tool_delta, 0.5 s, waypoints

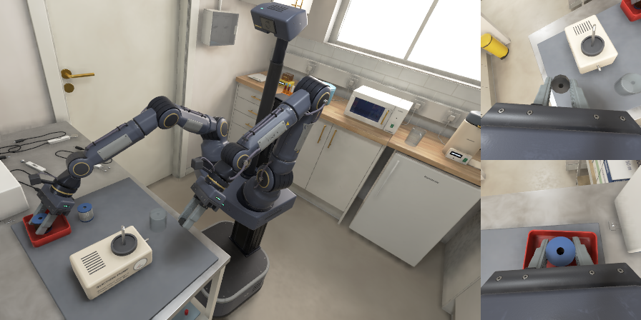R -500 713 535, -41 75 -52, -78 0 62, 40. L -50 551 485, -50 71 -50, -42 30 85, 31. Base. Camera 755, 10 55 83, 98 -18 0

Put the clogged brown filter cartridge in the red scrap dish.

R500500501500500500517 L500500500500500500469 B500500500
